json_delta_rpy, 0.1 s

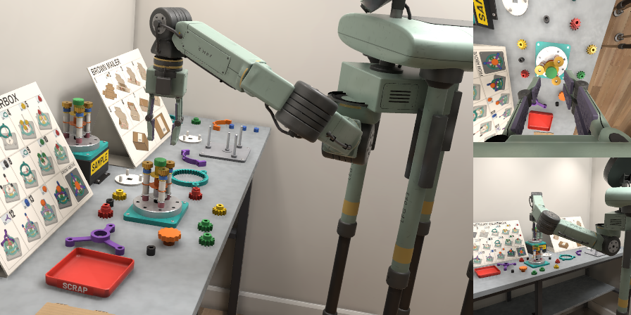R 682 -18 197, 0 0 -100, -94 35 0, 41. Base. Camera 951 1309 600, -30 -90 -31, -95 29 10

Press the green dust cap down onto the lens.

{"arm": {"position": {"x": -10.2, "y": 0.2, "z": 16.1}, "grip": 0.50}}
